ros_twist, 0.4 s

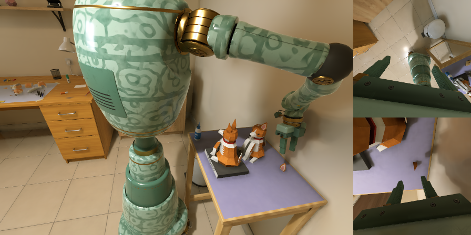R 289 -572 122, -14 -21 -97, 82 -57 0, 46. L 454 241 365, 0 0 -100, 0 -100 0, 110. Base. Camera -434 -483 606, 70 48 -53, 58 -81 3

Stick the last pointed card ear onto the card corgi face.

right_twist: {linear: {x: 0.002, y: -0.020, z: -0.088}, angular: {x: 0.02, y: 0.00, z: -0.02}}
right_gripper: {position: 0.046}
left_twist: {linear: {x: 0.000, y: 0.000, z: 0.000}, angular: {x: 0.00, y: 0.00, z: 0.00}}
left_gripper: {position: 0.110}
cmd_vel: {linear: {x: 0.000, y: 0.000}, angular: {z: 0.000}}
